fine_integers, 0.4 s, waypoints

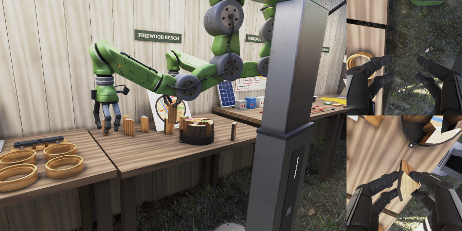R 466 91 248, 0 1 -100, -92 -39 0, 16, tips 19 -15 146, 18 17 146, -18 18 146, -18 -17 146. L 279 567 249, 0 0 -100, -100 3 0, 43, tips 18 29 147, 18 -30 147, -18 -29 146, -18 30 146. Base. Camera -432 888 484, 72 -65 -25, -66 -75 2
46568,9148,24817,-26105,17367,52,1576,1868,-1498,14589,1842,1678,14566,-1842,1826,14600,-1842,-1705,14589,27886,56682,24931,21806,-22577,28,4310,1843,2929,14657,1842,-2981,14654,-1842,-2935,14633,-1842,2985,14623,0,0,0

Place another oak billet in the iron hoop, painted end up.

47596,1853,24887,-29588,10594,15,97,1855,-186,14015,1842,-240,13777,-1842,-186,13802,-1842,225,13794,27899,56682,24944,21812,-22581,16,4324,1843,2921,14655,1842,-2988,14649,-1842,-2923,14661,-1842,2943,14618,16,14,0
